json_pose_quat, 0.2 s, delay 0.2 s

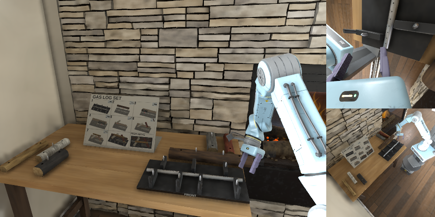R 350 -300 89, 16 55 -82, 64 -69 -34, 72. Base. Camera 189 520 615, 52 -78 -33, -84 -55 -2
{"arm": {"position": [0.350, -0.300, 0.089], "rotation": [0.246, -0.902, -0.310, -0.172], "gripper": 0.072}, "base": [0.000, 0.000, 0.000]}

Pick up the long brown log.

{"arm": {"position": [0.350, -0.318, 0.087], "rotation": [0.301, -0.912, -0.181, -0.211]}}
